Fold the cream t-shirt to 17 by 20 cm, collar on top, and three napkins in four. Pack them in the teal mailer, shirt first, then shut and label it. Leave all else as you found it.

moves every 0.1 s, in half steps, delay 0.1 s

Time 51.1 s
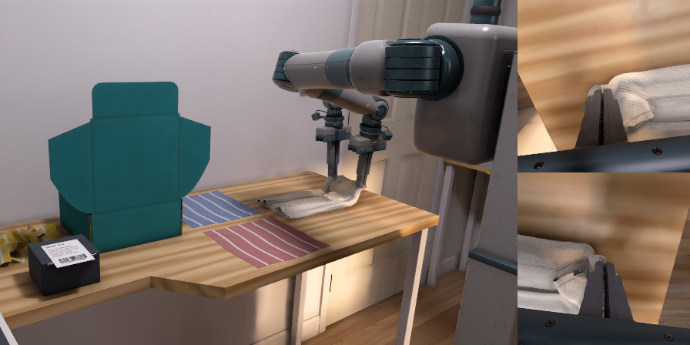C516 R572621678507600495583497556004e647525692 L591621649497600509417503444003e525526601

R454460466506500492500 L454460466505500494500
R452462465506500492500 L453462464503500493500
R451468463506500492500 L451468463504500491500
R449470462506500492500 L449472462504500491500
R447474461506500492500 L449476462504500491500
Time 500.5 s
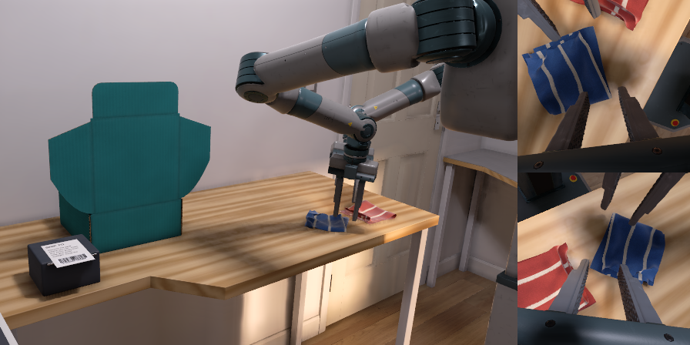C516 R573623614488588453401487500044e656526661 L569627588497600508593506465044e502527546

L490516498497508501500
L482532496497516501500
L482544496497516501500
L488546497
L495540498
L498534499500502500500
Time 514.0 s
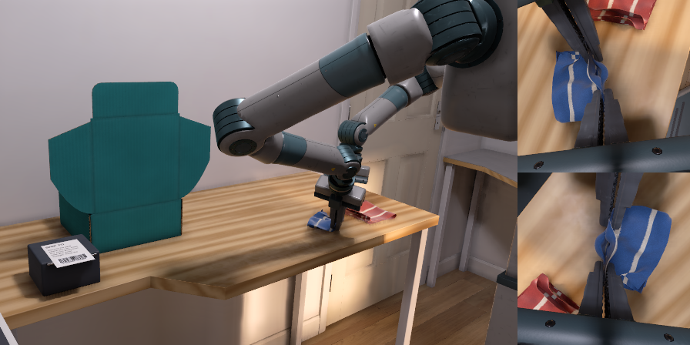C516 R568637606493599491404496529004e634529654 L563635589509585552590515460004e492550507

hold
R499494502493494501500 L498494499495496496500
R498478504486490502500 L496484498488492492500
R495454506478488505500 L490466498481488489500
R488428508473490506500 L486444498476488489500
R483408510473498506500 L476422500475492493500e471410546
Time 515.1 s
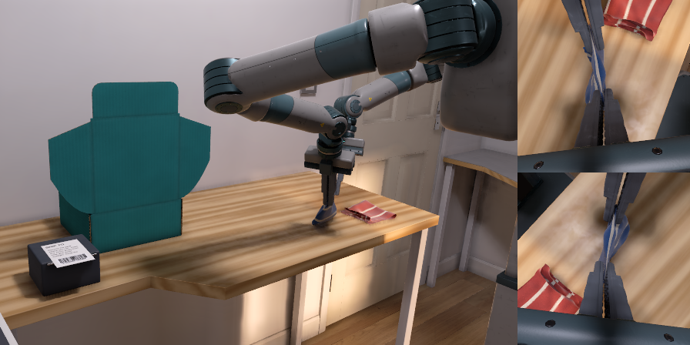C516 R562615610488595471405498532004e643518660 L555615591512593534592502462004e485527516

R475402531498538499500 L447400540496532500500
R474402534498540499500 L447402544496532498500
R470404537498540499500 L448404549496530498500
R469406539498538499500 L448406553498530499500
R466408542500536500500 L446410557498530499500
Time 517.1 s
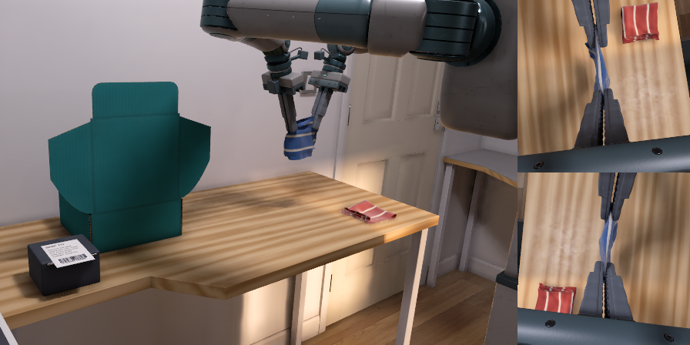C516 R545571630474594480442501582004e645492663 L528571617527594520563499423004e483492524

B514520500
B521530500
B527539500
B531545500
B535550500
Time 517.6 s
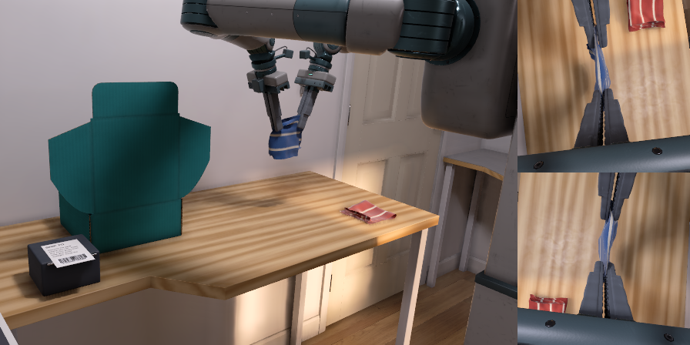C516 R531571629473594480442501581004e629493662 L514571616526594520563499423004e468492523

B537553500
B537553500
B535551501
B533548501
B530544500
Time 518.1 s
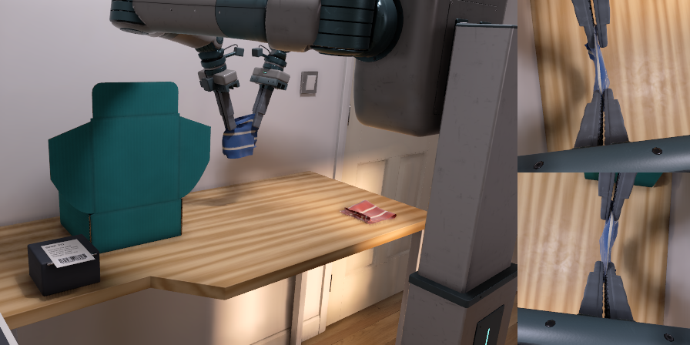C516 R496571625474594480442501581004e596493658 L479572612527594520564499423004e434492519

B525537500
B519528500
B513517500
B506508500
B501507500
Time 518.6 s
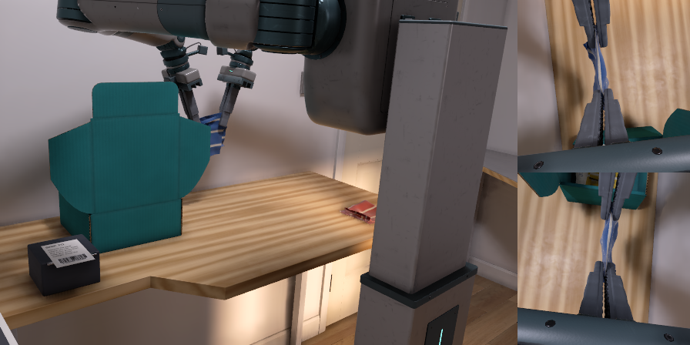C516 R474571622474595480442501581004e575492656 L457572609527594520564498423004e412492517

B499515500
B500528500
B500540500
B500551500
B501558501
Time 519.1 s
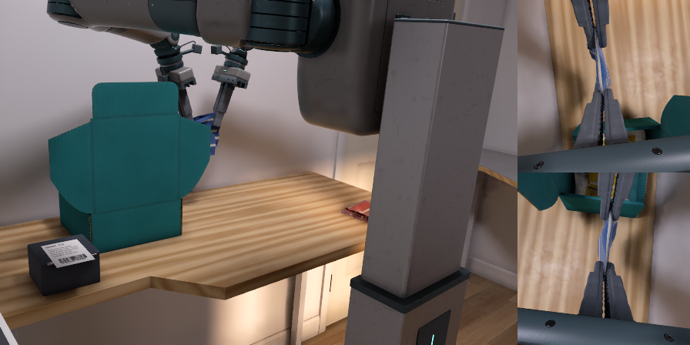C516 R468571616473594480442501581004e565492648 L451571603526595520563499423004e404492509

B501563501
B500564500
B500564499
B501561500
B501556501
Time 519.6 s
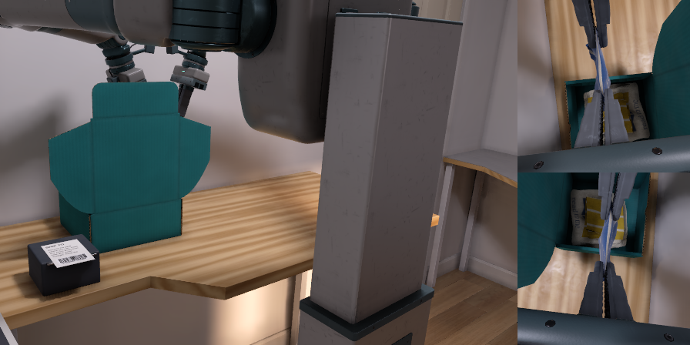C516 R441571593474594480442501581004e540493627 L424571581527594520564499423004e378492488

B500549501
B500539500
B500528500
B500516500
hold
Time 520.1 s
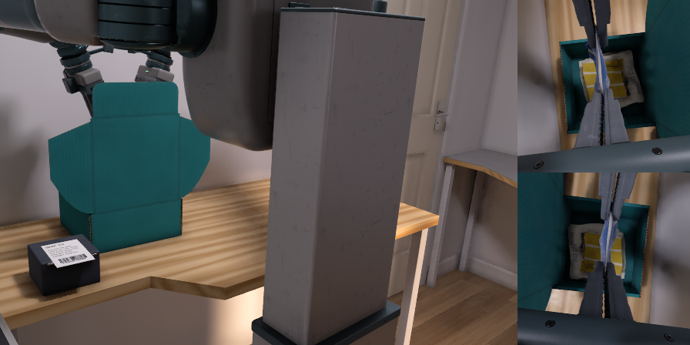C516 R421571577474595480442501581004e522493611 L404572564527594521564499423004e360492472

hold
hold
hold
hold
L498498495
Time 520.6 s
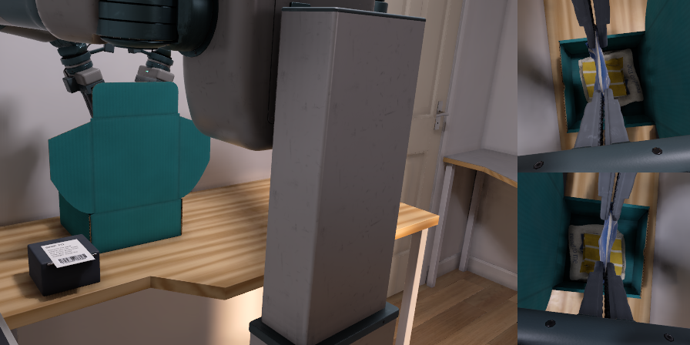C516 R422571577474594480442501581004e521493610 L405571565526594520564499423004e359492471

hold
hold
hold
hold
hold
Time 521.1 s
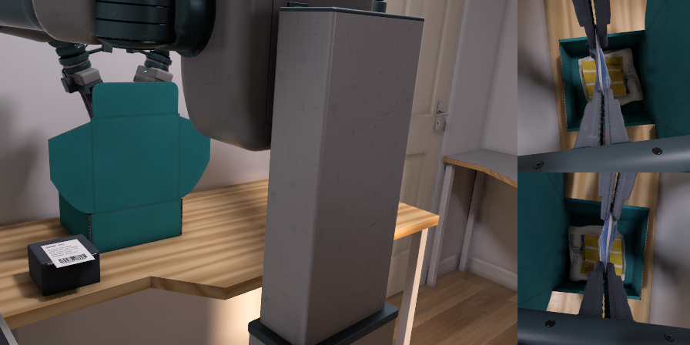C516 R421571577474594480442501581004e520493610 L405571564526594520564499423004e359492471

R502500496 L502500496
R508512492495500496500 L506512492497500497500
R514526489492500494500 L513526486492500494500
R521542483485502489500 L519542482485500489500
R526552481482502486500 L523552477480500487500
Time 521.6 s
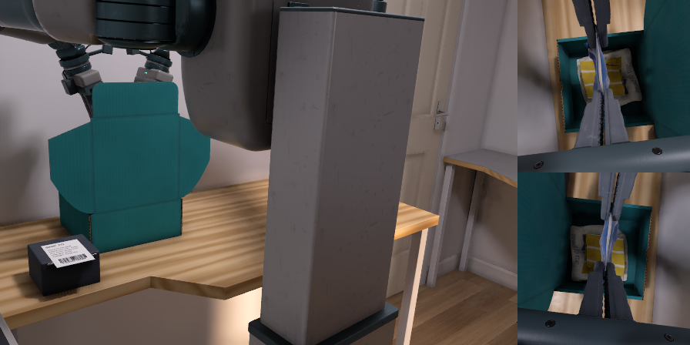C516 R422573576475594478442503581004e520494610 L405573563528594519564497423004e359493471

R530558476479502484500 L527560475479498484500
R531560474478502481500 L528562471477498483500
R531560470477502483500 L527560468479498484500
R529558469479502484500 L528556467479500484500
R530558467481500485500 L529554465480500487500
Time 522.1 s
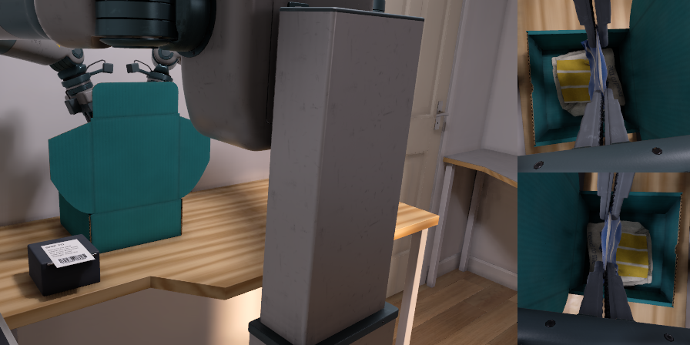C516 R427585572485593465444521580004e519503609 L410585559538592506563479426004e361502475

R533558466482500486500 L530552463480500487500
R532556464482500486500 L530552463482500487500
R531558466482500486500 L529550465482500486500
R522558475482500486500 L520552474484500486500
R513560486485500489500 L511552485485500489500
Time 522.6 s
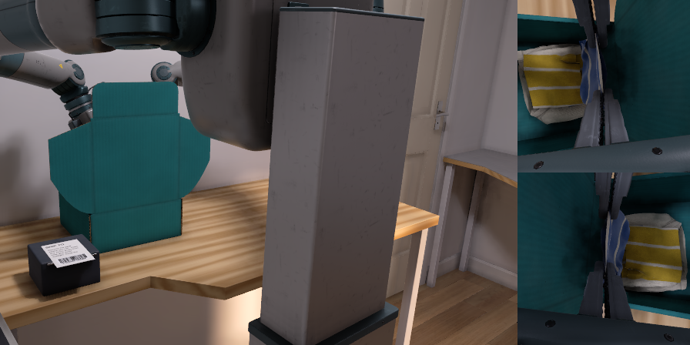C516 R433597565494588453448538576004e518513608 L416596552547588493560462430004e364512477

R498560504494500495500 L497552503491500496500
R488558521501502498500e472530483 L485552519499500502500
R476552535509502504500 L475548532508498508500
R470548542515504507500 L467546540512496512500
R466546546517504510500 L464544545514494513500e517512521
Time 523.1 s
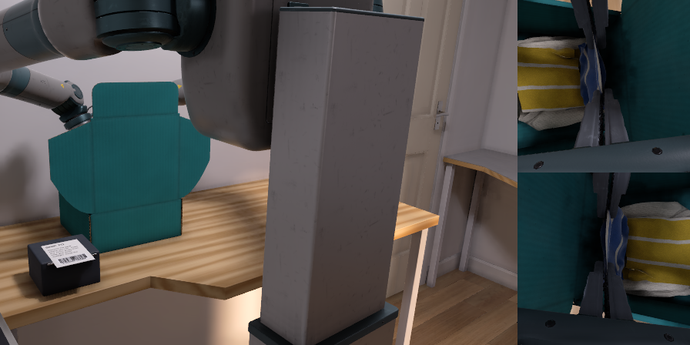C516 R432609566498586449450543575004e514521605 L415607553550586489559457432004e368520481

R465544548519506511500 L462546546515494515500
R465544548520506513500 L462546546517494516500
R465544548520506513500 L464548545517494516500
R467546544520506513500 L465550544519496515500
R470544542518504513500 L467552540518496514500
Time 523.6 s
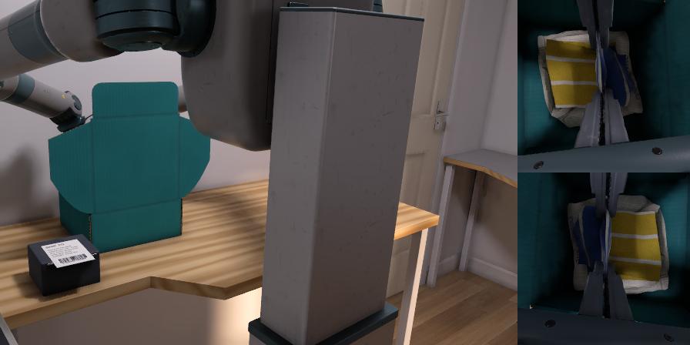C516 R425619576490591459450531581004e511524603 L408617563542591500565470431004e370522485

R476540533517504512500 L472544533516496514500
R482530525514502508500 L480536524513498510500
R491518516
L494508504
hold
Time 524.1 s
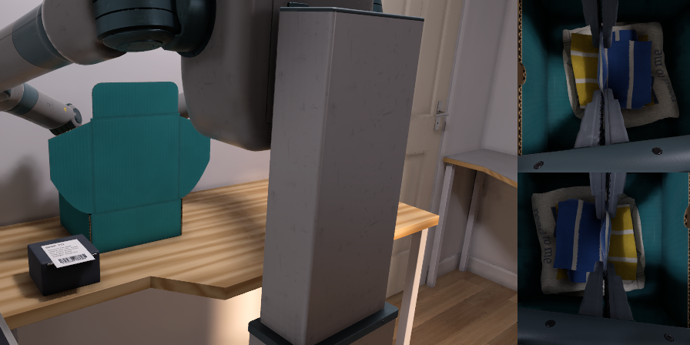C516 R420626582483593469450519584004e509527601 L403626569535593509568481429004e373527486

L499498497
hold
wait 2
R502494501502500501506 L501496498499500502510
R502490501502500501513 L498496499499500502513
R499488502 L499494502
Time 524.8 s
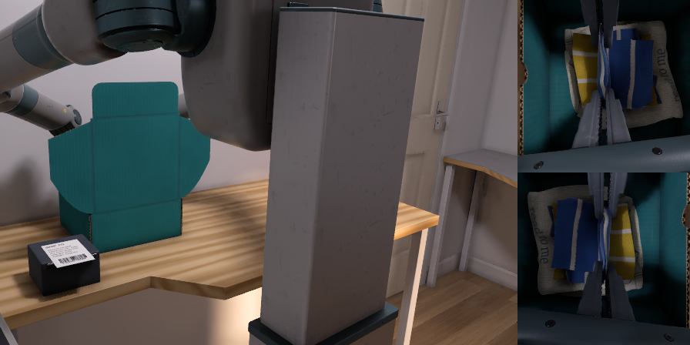C516 R420627583482594469450518585010e509527601 L403626570535593510569482429014e373527485

R496492505501500503500 L496496505502500501500
R489494515503498503500 L487496514505502502500
R481496527506496505500 L479496523508502506500
R476498533509496509500 L473498532512504508500
R474498539513496510500 L469496534513504510500
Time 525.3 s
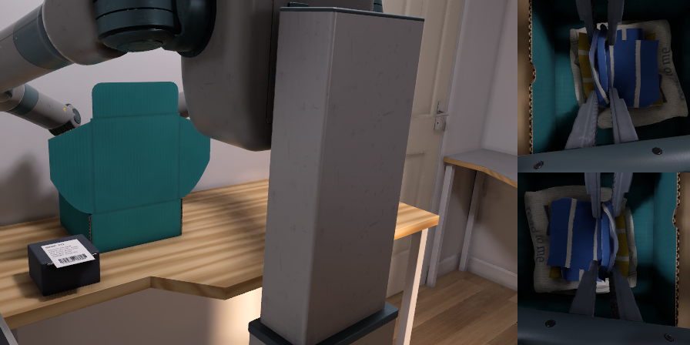C516 R418626585481594471449516584017e509527601 L401626572533594511568484429017e373527486

R478494534515496511500 L473494532513504510500
R481486529513496510507 L478486525513504510507
R490464517511496509500 L487464514511504509500
R497444507508496506500 L494444504508504506500
R505428494506496505500 L501428492505504504500
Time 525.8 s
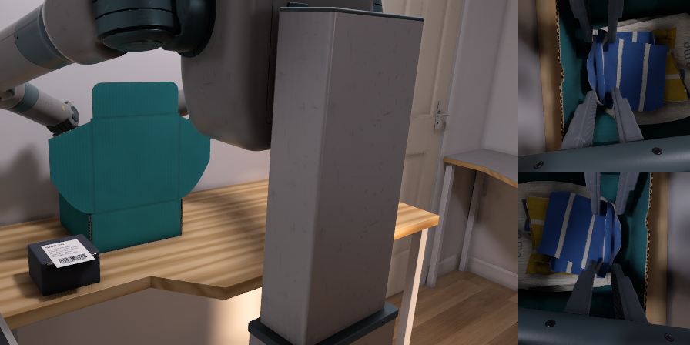C516 R414624592475594478446505584024e509525602 L395624578528594518567495426024e373525487

R513424482504496502508 L510424478503504503508
R518412471e517440521 L517412468
R523402464503496499504 L520402461501504503504
R524390460503496499500 L522392460e468424473
R525388459501494498504 L522388460499506502504e473424473
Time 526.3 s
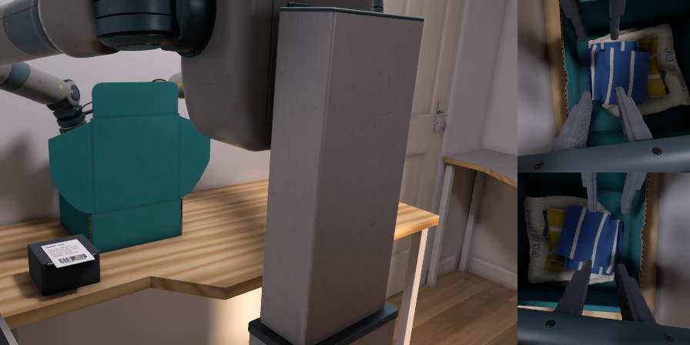C516 R416608589474595481443501582036e513514606 L397608574525595520565499424036e366514481

R523386462501496498500 L521384459
R523384464501496498500 L520384461497506501500
R522384466501496498500 L519384462
R519386467501494498500 L516386463499504502500
R517402472 L513402471499504502500
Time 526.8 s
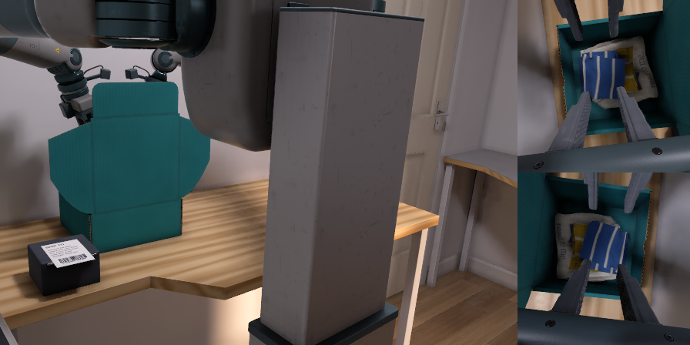C516 R420585582475595482441500581040e518499609 L401585567524595520563500422040e361499475

R513424480503496499500 L510424478499504502500
R510454487 L508454486
hold
L502492496
hold
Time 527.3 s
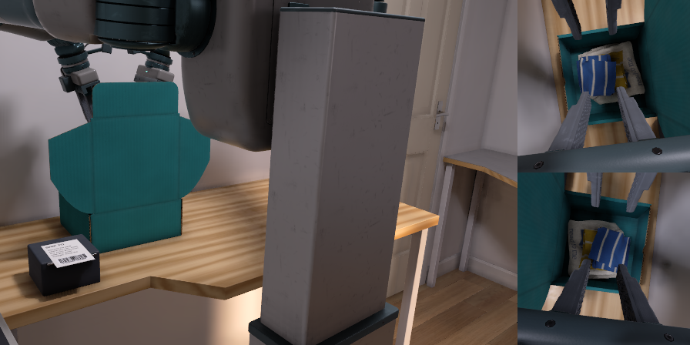C516 R422571578476595482439499579040e520491610 L403571563524595519561501421040e359490471

hold
hold
B500497500
B500488500
B500475500
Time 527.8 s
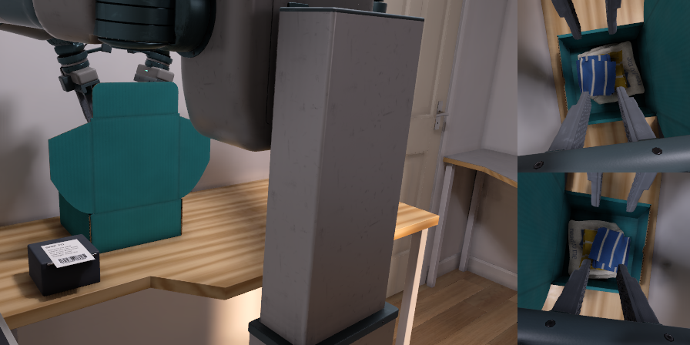C516 R422571578476595482439500579040e520491610 L402571563524595519561500421040e359490471

B499462500
B499451499
B499443499
B499439499
B499437500
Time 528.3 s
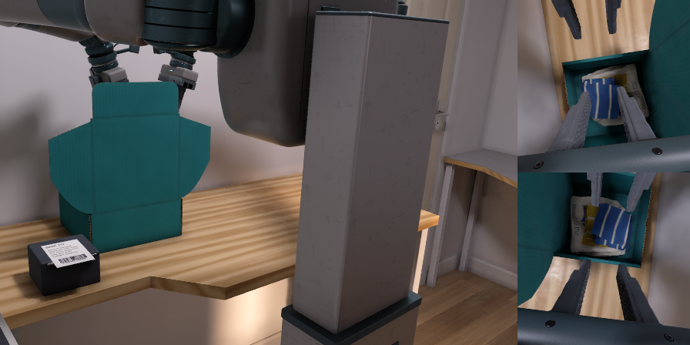C516 R439571592476595482439500579040e538491624 L419571577524595519561500421040e376490486

R496498494 B500438500
B500441500
B499448499
B499457499
B499468499
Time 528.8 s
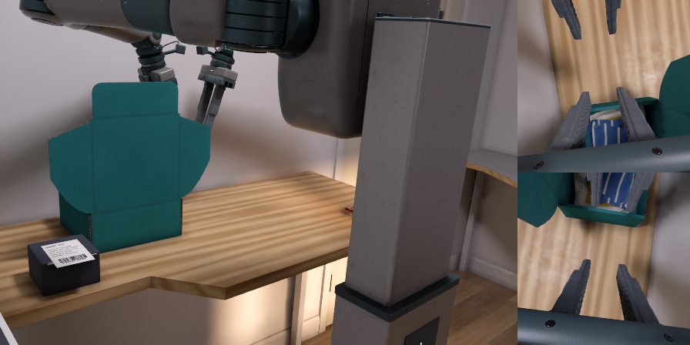C516 R464571614476595482439500579040e562491645 L444571599524595518561500421040e400490506

R495496491501500498500 B500480500
B500492500
R494498493 B498494500
B495488500
B491478500
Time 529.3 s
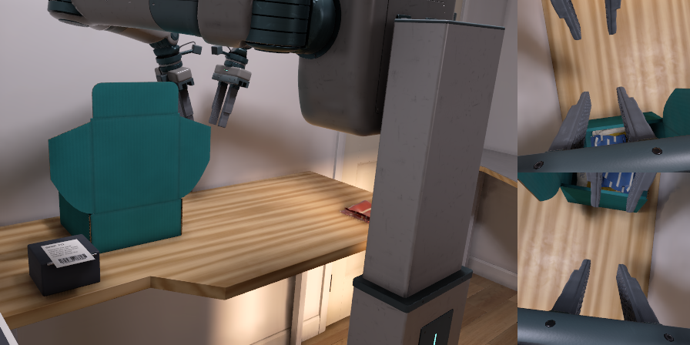C516 R471571620476596482440500580040e569491651 L452571604524595518561500420040e408490513

B488469500
B485461500
B483454499
B480449499
B478444500
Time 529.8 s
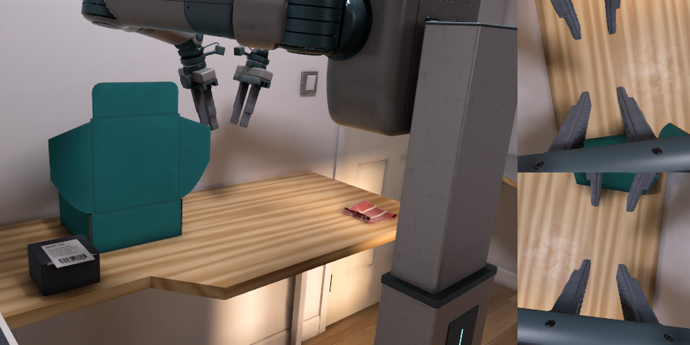C516 R491571626476595482440500580040e588491658 L471571611524595518560500420040e426490520

B477441500
B476438500
B475435500
B475434500
B475435499
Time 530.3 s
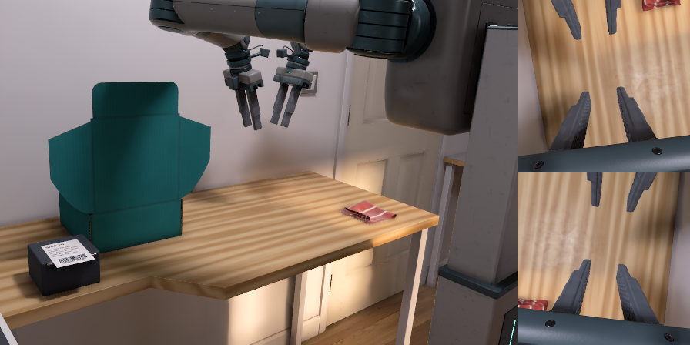C516 R523571638477596482440500580040e621491669 L503571622524595519560500420040e459490531

B476438499
B477441500
B479444500
B481449500
B483456500
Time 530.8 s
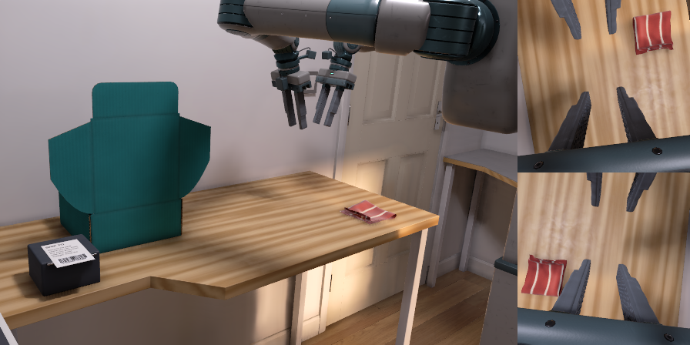C516 R557571650476595482440500580040e654491681 L537571635524595518560500420040e493490543

B485463500
B488470499
B492478500
B495487500
hold
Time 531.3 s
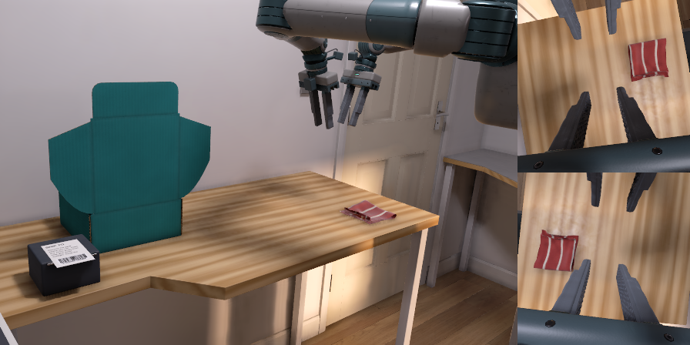C516 R576571657476595482440500580040e673491688 L556571642524595518560500420040e512490550

hold
hold
hold
hold
hold
